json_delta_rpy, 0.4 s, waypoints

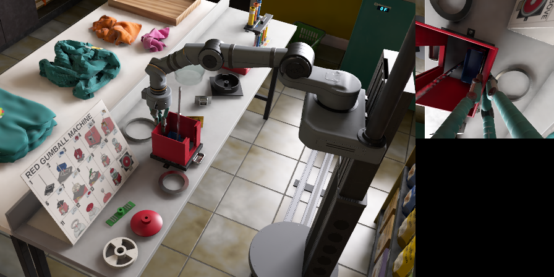R 696 -22 101, -4 -1 -100, 64 77 -4, 9. Base. Camera 245 1309 1362, 13 -72 -68, -96 -25 8

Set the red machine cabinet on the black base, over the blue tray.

{"arm": {"position": {"x": -4.5, "y": -0.3, "z": 2.0}, "rotation": {"roll": 0.7, "pitch": -0.2, "yaw": -0.5}, "grip": 0.00}, "base": {"forward": 0.0, "left": -0.2, "turn_left": 0.0}}
